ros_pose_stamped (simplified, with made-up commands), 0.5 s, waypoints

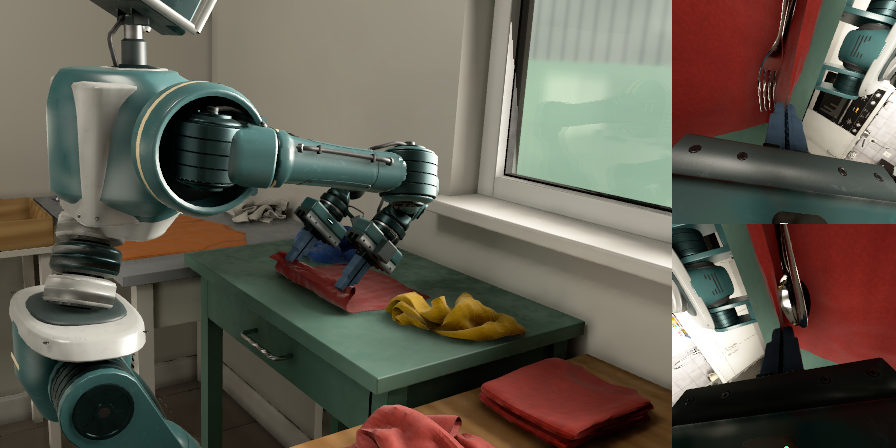R 394 -74 862, -69 0 -72, 72 0 -69, 2. L 398 118 864, -69 -1 -72, -72 -1 69, 2. Base. Camera -340 -1106 1291, 55 80 -24, 83 -56 4
right_pose: {position: {x: 0.3944, y: -0.0735, z: 0.8618}, orientation: {x: -0.657, y: -0.655, z: 0.263, w: 0.265}}
right_gripper: {position: 0.0021}
left_pose: {position: {x: 0.3976, y: 0.1184, z: 0.8642}, orientation: {x: 0.661, y: -0.651, z: -0.263, w: 0.264}}
left_gripper: {position: 0.0020}
base: {forward: 0.0000, left: 0.0000, turn_left: 0.000}

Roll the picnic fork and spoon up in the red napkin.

right_pose: {position: {x: 0.4090, y: -0.0740, z: 0.8572}, orientation: {x: -0.632, y: -0.629, z: 0.320, w: 0.319}}
right_gripper: {position: 0.0053}
left_pose: {position: {x: 0.4122, y: 0.1183, z: 0.8600}, orientation: {x: 0.635, y: -0.626, z: -0.319, w: 0.322}}
left_gripper: {position: 0.0049}
